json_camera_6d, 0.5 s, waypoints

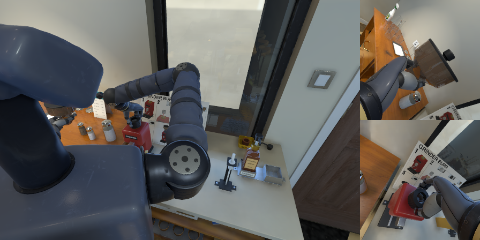R -235 5 885, 0 80 60, 45 -53 72, 51, tips 8 14 124, 25 79 125, 7 81 125, -10 43 56, -22 42 51. L -499 -21 800, 47 -49 74, 88 24 -40, 18, tips 18 -38 124, 24 -80 129, 3 -63 127, -13 -113 120, -31 -111 98. Base. Camera 763, 0 -80 -59
{"right": {"position": [-0.235, 0.005, 0.885], "rotation": [-0.895, -0.267, 0.357, 0.446, -0.534, 0.718], "gripper": 0.051, "thumb": [0.008, 0.014, 0.124], "index": [0.025, 0.079, 0.125], "middle": [0.007, 0.081, 0.125], "ring": [-0.010, 0.043, 0.056], "little": [-0.022, 0.042, 0.051]}, "left": {"position": [-0.499, -0.021, 0.800], "rotation": [-0.018, -0.838, -0.545, 0.883, 0.243, -0.402], "gripper": 0.018, "thumb": [0.018, -0.038, 0.124], "index": [0.024, -0.080, 0.129], "middle": [0.003, -0.063, 0.127], "ring": [-0.013, -0.113, 0.120], "little": [-0.031, -0.111, 0.098]}, "base": [0.000, 0.000, 0.000]}

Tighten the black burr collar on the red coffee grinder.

{"right": {"position": [-0.235, 0.005, 0.885], "rotation": [-0.901, -0.263, 0.346, 0.435, -0.538, 0.722], "gripper": 0.037, "thumb": [0.023, 0.048, 0.116], "index": [0.022, 0.062, 0.122], "middle": [0.006, 0.063, 0.121], "ring": [-0.010, 0.043, 0.056], "little": [-0.022, 0.042, 0.051]}, "left": {"position": [-0.498, -0.021, 0.799], "rotation": [-0.015, -0.838, -0.545, 0.883, 0.244, -0.401], "gripper": 0.003, "thumb": [0.021, -0.057, 0.118], "index": [0.022, -0.069, 0.128], "middle": [0.003, -0.059, 0.126], "ring": [-0.014, -0.113, 0.120], "little": [-0.031, -0.112, 0.097]}, "base": [0.000, 0.000, 0.000]}
